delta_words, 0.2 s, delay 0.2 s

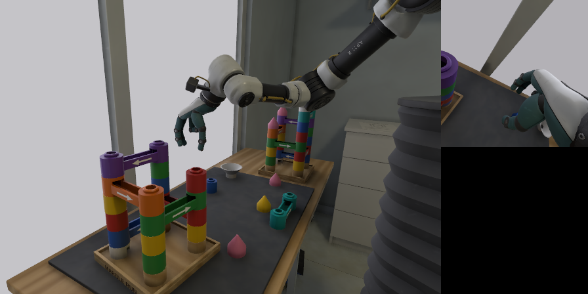R -80 189 708, -1 100 0, -79 -1 61, 56, tips 15 11 124, 24 82 125, 6 82 125, -10 40 66, -21 39 59. Base. Camera 410, 1 27 96, 100 -2 0

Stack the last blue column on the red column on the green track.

R right 34 down 71 away 81 tipaway 0 open 1t500500500i500500500m500500500r500500500l500500500 B500500500
